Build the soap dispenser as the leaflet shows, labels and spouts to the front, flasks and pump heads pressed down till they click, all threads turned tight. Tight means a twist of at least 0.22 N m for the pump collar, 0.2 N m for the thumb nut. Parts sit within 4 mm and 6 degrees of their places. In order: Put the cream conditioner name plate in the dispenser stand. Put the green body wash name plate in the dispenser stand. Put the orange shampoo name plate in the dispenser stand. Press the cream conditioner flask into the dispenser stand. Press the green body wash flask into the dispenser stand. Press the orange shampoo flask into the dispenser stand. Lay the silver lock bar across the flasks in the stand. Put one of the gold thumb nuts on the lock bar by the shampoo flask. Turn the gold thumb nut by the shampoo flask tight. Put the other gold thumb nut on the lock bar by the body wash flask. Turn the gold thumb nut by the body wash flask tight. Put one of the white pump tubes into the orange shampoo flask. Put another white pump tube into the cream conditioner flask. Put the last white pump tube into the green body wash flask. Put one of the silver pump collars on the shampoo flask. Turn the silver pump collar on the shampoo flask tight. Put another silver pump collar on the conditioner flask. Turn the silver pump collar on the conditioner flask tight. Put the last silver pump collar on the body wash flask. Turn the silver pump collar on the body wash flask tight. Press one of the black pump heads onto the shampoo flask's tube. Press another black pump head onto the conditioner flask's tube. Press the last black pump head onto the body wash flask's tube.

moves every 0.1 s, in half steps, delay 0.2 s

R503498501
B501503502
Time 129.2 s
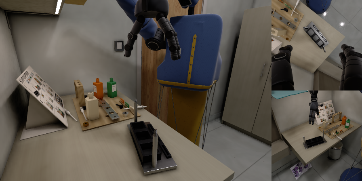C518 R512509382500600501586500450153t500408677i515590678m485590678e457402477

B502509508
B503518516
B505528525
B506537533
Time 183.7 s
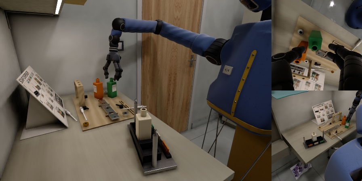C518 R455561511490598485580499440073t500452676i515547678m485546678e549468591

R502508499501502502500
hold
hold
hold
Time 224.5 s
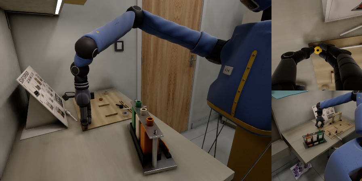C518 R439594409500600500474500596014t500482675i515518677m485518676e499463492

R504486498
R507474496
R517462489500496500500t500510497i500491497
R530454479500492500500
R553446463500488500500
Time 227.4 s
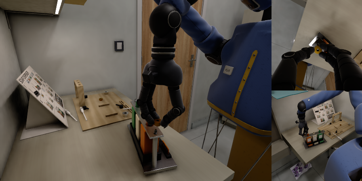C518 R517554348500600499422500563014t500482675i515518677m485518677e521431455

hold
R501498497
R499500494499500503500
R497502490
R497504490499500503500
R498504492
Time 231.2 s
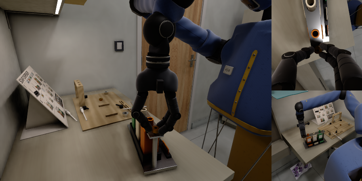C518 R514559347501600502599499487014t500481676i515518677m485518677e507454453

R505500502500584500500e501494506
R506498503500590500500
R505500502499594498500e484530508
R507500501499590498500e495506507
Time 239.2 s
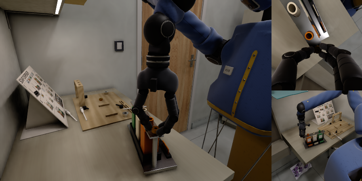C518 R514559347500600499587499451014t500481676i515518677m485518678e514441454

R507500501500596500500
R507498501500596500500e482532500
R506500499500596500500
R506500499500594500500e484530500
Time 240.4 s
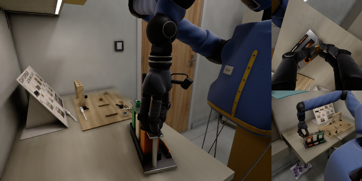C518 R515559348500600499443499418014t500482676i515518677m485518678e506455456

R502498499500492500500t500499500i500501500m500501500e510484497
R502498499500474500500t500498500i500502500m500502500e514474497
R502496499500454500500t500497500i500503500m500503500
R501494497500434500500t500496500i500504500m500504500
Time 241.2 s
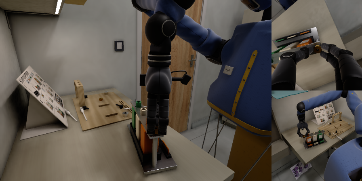C518 R515559348500600500508500400024t500477676i515523678m485523678e511446455

R499498498501400502500e521468493
R499498498501400502500t500499500
R501496497500402500500e523468492
R500498496500402500500
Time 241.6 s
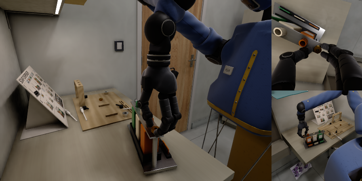C518 R514558348500600500574500433026t500475676i515524678m485524678e516439454

R500496496500402500500
R503496496500400500500e529468487
R503498496501400502500
R503496496501398502500
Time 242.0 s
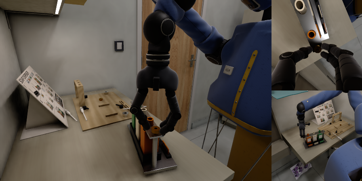C518 R514558347501600500600499501027t500475676i515524678m485524678e522431451

R503496496500398500500e531468486
R504498498500396500500
R504498498500396500500
R505498497500396500500e536468483
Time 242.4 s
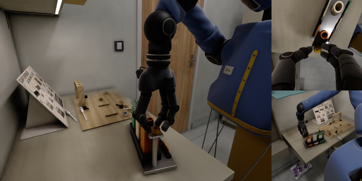C518 R514558347500600501571499570027t500475676i515524678m485524678e529424448

R505496497498398501500
R506496499498396501500
R504498500500396500500e542472480
R504498500500396500500
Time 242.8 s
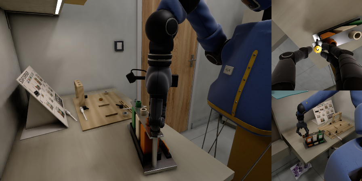C518 R515558346500600500500500600027t500475676i515524678m485524678e538416444

R504498500500396500500
R504498500500396500500
R504500503500394500500e545476474
R504500503500394500500
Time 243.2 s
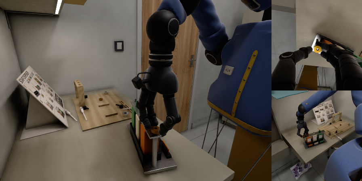C518 R515559346500600500429500571027t500475676i515524678m485524678e548410439

R504500503500404500500
R501500502498414501500
R501500502498430501500e513496491
R503498501500464500500
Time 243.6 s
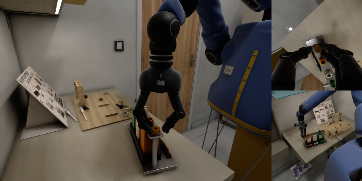C518 R516559347500600500400500505027t500475676i515524678m485524678e557405434

hold
R502498499500500500500
hold
Rt500505500i500494500m500495500
R502498499500502500500i500491500e481508508
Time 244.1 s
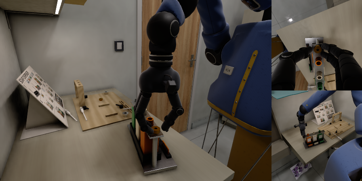C518 R516559347500600500401500489027t500475676i515524678m485524678e558405434

R502498499500506500500i500496500m500495500e476512510
R502498499500508500500t500505500i500501500m500495500e482510505
R503498501501512502500t500502500i500502500m500499500
R504498500501520502500t500502499i500496499m500498499
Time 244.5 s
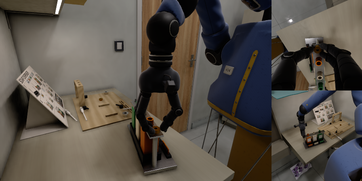C518 R515559347500600500400500492017t500479677i515519678m485519678e555406435

R504498498500532500500t500505498i500492498m500496498
R501500497500552500500
R501500497500572500500t500505498m500495498
R501498497500590500500t500506497m500495498
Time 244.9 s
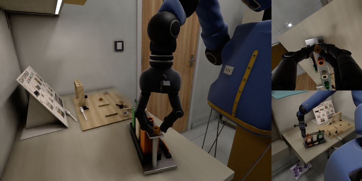C518 R515559347499600500402499518016t500480676i515518678m485519678e552408437

R501498497500600500500t500508497i500493498m500494498
R501498497500604500500e454530520
R501500497500606500500
R501498497500606500500
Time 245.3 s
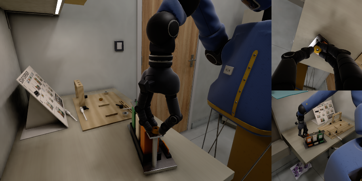C518 R515559346500600500438500578015t500480676i515518678m485518677e542414442

R500498500500604500500e457534516
R500500500500604500500
R500500500500604500500
R500500500500606500500e461538512
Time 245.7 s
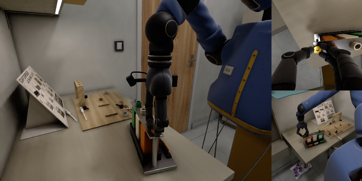C518 R515559346500600500512500599015t500480676i515518678m485518677e533421446

R500500500500606500500
R501500502500602500500
R501500502502602499500e466538509
R501500502502600499500
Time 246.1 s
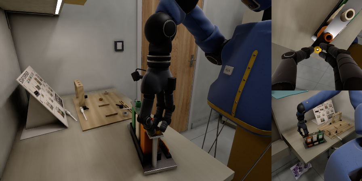C518 R514559347500600500579500561015t500480676i515517678m485518677e524429450

R503500501500600500500
R501500502500600500500e469538510
R504500503500600500500
R504500503500600500500
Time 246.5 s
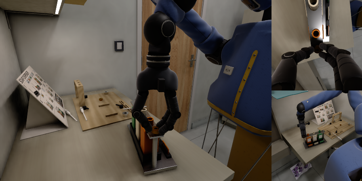C518 R514559347500600500599499490015t500481676i515517678m485518678e518436453

R503500501500600500500e477536503
R505500502502600499500
R504500500500598500500
R504500500500596500500e480534504
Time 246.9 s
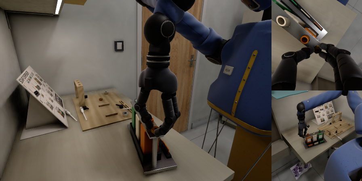C518 R514559348500600500566500425015t500481676i515517678m485518678e513444454

R504500500500596500500
R506500499500596500500e484530500
R506500499499596498500
R505500497500596500500
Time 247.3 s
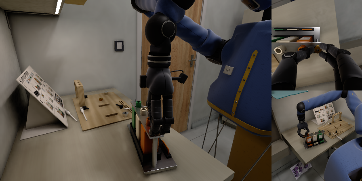C518 R515559348500600499499499400014t500481676i515518678m485518678e509450455

R504500498500586500500e489526497
R504500498500552500500
hold
hold
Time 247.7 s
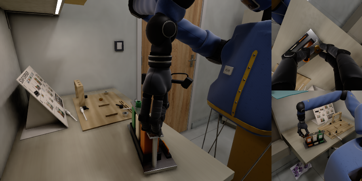C518 R515559348500600499444499417014t500481676i515518678m485518678e506455455

Rt500506498
R502500499500496500500t500503499i500497499m500497499e504492498
R502498499500490500500t500499500i500501500m500501500e511476499
R503498501500472500500t500498500i500502500m500502500e513474500
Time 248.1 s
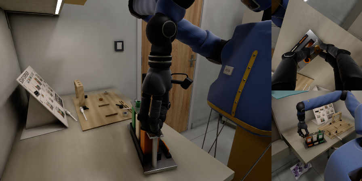C518 R515559348500600499444500417015t500481676i515518678m485518678e507454455

R503496501501450502500t500497500i500503500m500503500
R502494499500428500500t500496500i500503500m500504500
R501492497500412500500t500497500
R499494498500406500500m500503500
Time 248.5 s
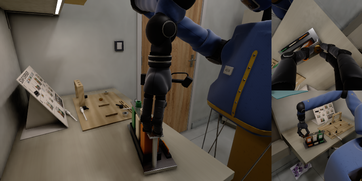C518 R515559348500600500476500403021t500478676i515521678m485521678e509449455

R499496498501402502500i500502500m500501500e517472493
R501498497501400502500t500499500
R501498497500400500500e521468493
R501498497500402500500
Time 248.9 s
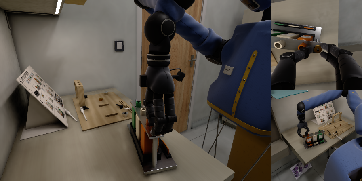C518 R515558348500600500547500412025t500476676i515523678m485524678e513443454

R501496497500402500500
R501498497500402500500t500499500e524470490
R500498496500400500500
R503496496501400502500
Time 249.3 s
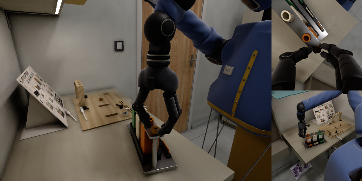C518 R514559348501600500595499467026t500475676i515524678m485524678e518435453

R503496496501400502500e529468487
R503496496500400500500
R503498496500398500500e533466485
R504498498500396500500
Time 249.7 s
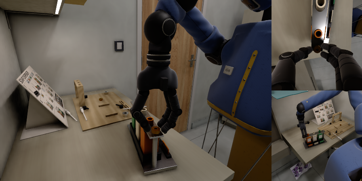C518 R514558347500600501591499542027t500475676i515524678m485524678e525428449

R505498497498396501500
R505498497500396500500e537468485
R504498498500396500500
R504498500500396500500
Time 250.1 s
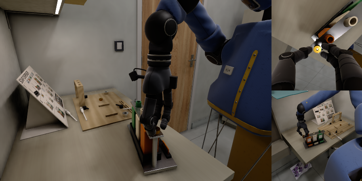C518 R515559346500600501535499594027t500475676i515524678m485524678e534420446

R504498500500398500500e540470481
R504496500500396500500
R504498500498396501500
R504500500498396501500
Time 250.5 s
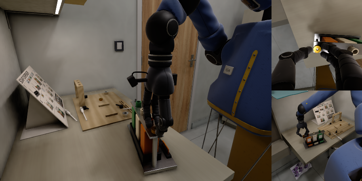C518 R515559347500600501458499591027t500475676i515524678m485524678e543413441

R504500503500394500500e545478474
R504500503500396500500
R504500503500406500500
R501500502500416500500
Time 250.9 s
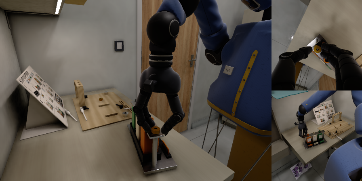C518 R516559347500600500406500534027t500474676i515524678m485523678e553407436

R501500502500436500500e512498489
R502498499500470500500
R502498499
hold
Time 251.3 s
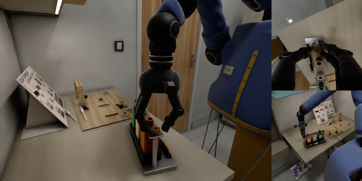C518 R516560347500600500401500489027t500474676i515524678m485523678e557406434

hold
R504498500500502500500t500507501i500495500m500496501e485508506
R503498501500504500500t500509501e476510510
R502498499500506500500t500504500i500495500m500495500e480510506
R502498499501510502500t500505500i500500499m500494500
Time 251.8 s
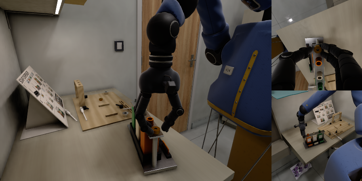C518 R516560347500600500400500490022t500477677i515522678m485522678e555406435

R502498499501518502500t500504498i500497499m500498499
R504498498500528500500t500508497i500495498m500496498
R502498499500546500500t500509496i500492498m500494497
R499498498500566500500t500507497i500494498m500494498
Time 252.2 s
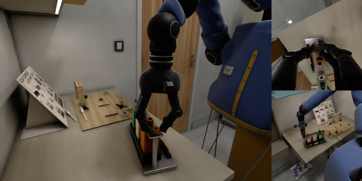C518 R516559347500600500400500501017t500481677i515521678m485520679e553407436

R501498497500586500500i500494498
R501498497500598500500t500509497i500494498
R499498498500604500500t500510497i500493498m500494498e456528519
R499498498500606500500
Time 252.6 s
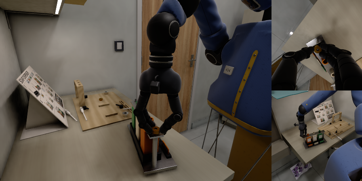C518 R516560347500600500415500552016t500481677i515520678m485519678e545412441

R500498500500604500500
R500500500500604500500i500494498
R500500500501606502500e459536513
R500498500501604502500
